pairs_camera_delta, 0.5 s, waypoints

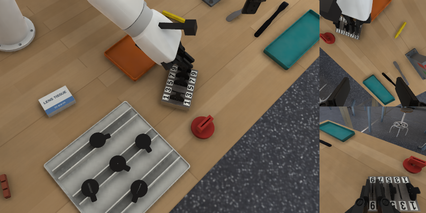R 62 -119 730, 69 47 55, -24 87 -43, 11. L 193 -256 638, -10 46 88, -8 -89 45, 89. Camera 668, 7 -43 -90

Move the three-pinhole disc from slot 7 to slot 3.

R: position x=+0 y=-7 z=-30 rotation rx=-0.1 ry=+0.0 rz=+0.0
